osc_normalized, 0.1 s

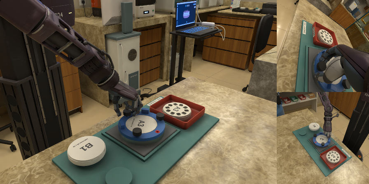R 440 -154 61, -2 -3 -100, 81 59 -3, 32, tips 12 17 104, 20 62 105, 5 62 105, -8 34 55, -18 33 50. Base. Camera 699 -678 427, -34 82 -45, 92 39 0

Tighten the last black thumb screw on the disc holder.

[0.008, 0.003, 0.001, 0.008, -0.012, 0.021, 0.20, 0.000, 0.000, 0.000, 0.000, 0.000, 0.000, 0.000, 0.000, 0.000, 0.000, 0.000, 0.000, 0.000, 0.000, 0.000, 0.000, 0.000, 0.000]
